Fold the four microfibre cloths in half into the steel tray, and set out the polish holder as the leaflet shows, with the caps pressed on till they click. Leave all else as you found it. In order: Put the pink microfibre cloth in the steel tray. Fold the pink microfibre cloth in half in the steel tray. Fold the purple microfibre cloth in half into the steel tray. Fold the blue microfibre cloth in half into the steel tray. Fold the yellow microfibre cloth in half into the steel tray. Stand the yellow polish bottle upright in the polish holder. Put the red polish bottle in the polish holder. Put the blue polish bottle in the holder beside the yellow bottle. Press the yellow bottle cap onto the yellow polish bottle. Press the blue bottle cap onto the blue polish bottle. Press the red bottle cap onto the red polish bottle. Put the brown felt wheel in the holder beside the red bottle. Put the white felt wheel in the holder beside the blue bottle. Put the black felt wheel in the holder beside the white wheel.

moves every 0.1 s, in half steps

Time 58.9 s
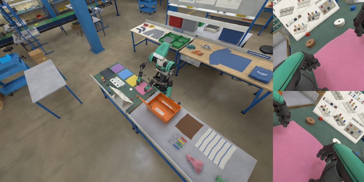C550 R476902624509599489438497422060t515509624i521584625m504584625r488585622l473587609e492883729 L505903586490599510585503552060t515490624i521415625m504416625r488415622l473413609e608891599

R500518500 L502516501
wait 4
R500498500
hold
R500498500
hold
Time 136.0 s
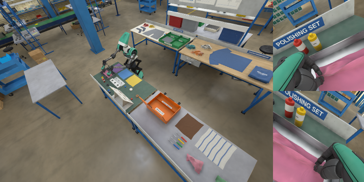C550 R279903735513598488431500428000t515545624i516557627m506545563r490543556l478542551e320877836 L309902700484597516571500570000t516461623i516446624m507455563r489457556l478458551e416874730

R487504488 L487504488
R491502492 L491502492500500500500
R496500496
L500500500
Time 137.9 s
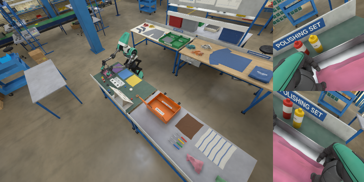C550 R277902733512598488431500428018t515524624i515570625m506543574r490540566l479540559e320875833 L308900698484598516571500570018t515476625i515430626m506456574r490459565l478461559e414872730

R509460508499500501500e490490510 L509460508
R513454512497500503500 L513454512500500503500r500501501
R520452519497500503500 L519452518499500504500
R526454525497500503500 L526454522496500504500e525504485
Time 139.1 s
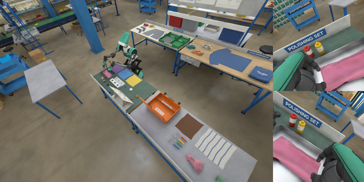C550 R288883743509598484430494428018t515524624i516570625m506543574r490540566l478539559e317876842 L319881708480597513571505570018t515476625i515430626m506456574r490460566l478461559e423874726

R507498507t500499500i500501500 L506498508t500501500i500499500
R517500516 L516498518499502499500
R529500530 L528500532499504499500
R539500540503500500500 L537502543500506497500
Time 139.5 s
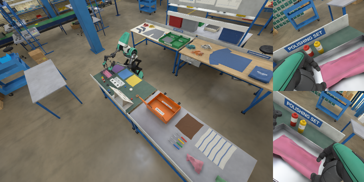C550 R292883746508598484430494428019t515523624i516571626m506543574r490540566l478539559e318878846 L322881712481597512572506569019t515477625i515429626m506456574r490460566l478461559e425875726

R545500545 L543502548498506496500
R548502548501500499500 L545502551498506496500
R548504548 L547504549498508496500
R547506547 L545504548500508497500
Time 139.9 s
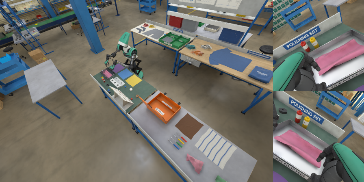C550 R302883756509598484430495428019t515523624i516571626m506543574r490540566l478539559e319882854 L332882723484598512575505565019t515477625i515429626m506456574r490460566l478461559e432879726

R547506547503500497500 L545506548500506497500e532510498
R548506545 L547508547498506496500
R549508544 L547508544498506496500
R549510544e508504541 L548510545501506496500
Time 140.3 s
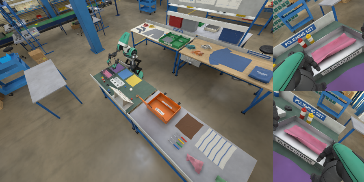C550 R312885766510598485430496429019t515523624i516571626m506543574r490540566l478539559e322885863 L342884732486598511578504562019t515477625i515429626m506456574r490460566l478461559e440882726

R551514545503500497500 L550516547
R552520546 L552520546503500497500
R551526545503500497500 L551526545503500497500
R547530541503500497500 L547532541501500496500
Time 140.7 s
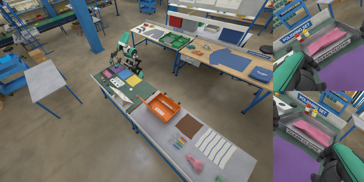C550 R323889776511598486430498429019t515523624i516571626m506543574r490540566l478539559e325887873 L353888742488598513579502561019t515477625i515429626m506456574r490460566l478461559e448885728

R538536533503500497500 L538536536
R529542525503498497500 L529540527503500497500
R520550519 L522550518
R515554514501500499500 L516556512
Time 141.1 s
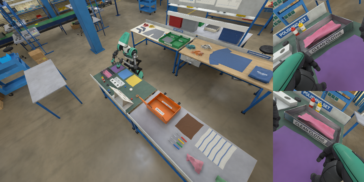C550 R330898782512598488430500428019t515523624i516571626m506543574r490540566l478539559e329888882 L360897748489598514579500562019t515477625i515429626m506456574r490460566l478461559e457888731

R509544508 L509546508
R506530503 L504530504
R500516500 L501516501
hold
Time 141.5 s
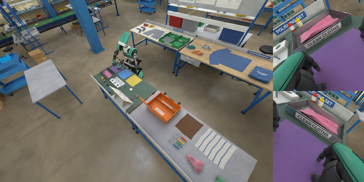C550 R331906783513598488430500428019t515523624i516571626m506543574r490540566l478539559e332888886 L361904750490598514579499561019t515477625i515429626m506456574r490460566l478461559e462889733

R500500500
hold
L500500500
R500506500 L500506500
R500512500 L500512500
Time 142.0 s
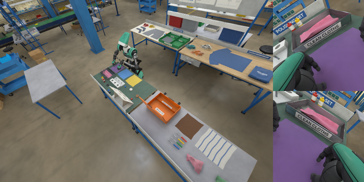C550 R331907783513598488430500428019t515523624i516571626m506543574r490540566l478539559e332888887 L361905750490598514579500561019t515477625i515429626m506456574r490460566l478461559e462889733

R500516500 L500516500499502501500
R501514499 L500514500
R501510499 L501510501
R503508500 L499508501
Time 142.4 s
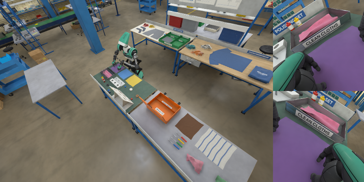C550 R331909783512598488430500428019t515523624i515571625m506543574r490540566l478539559e333888887 L361907750489598514579501561019t515477625i515429626m506456574r490460566l478461559e463889734

hold
R501506499 L500506500
Ri499500500 Lt501501500
L500504500
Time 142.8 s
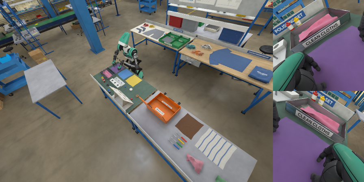C550 R331909783512598488430500428019t515523624i515571625m506543574r490540566l478539559e333888887 L361908750489598514579500561019t515477624i515429626m506456574r490460566l478461559e463889734

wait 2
Rt500502500i500498500 Lt501498500i500504500
R501504501t500504500i500495500 Lt500496500i500506500
Lt500495500i500506500
Rt500504500 Li500507499
